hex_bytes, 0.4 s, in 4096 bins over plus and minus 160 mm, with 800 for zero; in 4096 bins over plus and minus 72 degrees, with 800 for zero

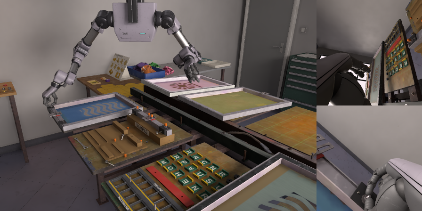R -748 629 1598, 1 100 0, -75 1 -66, 0, tips 15 36 108, 22 55 109, 5 44 63, -12 42 56, -28 40 51. L 213 386 1380, 48 74 -47, 45 26 86, 96, tips 15 12 123, 26 -105 124, 5 -106 125, -16 -106 122, -40 -102 103. Base. Camera 668, 0 36 93, 100 0 0

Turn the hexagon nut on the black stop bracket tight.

7FD7DA8027F5807D3BFFF800800800800800800800800800800800800800800800800800800800800800000800800800800800800800800800800800800800800800800800800
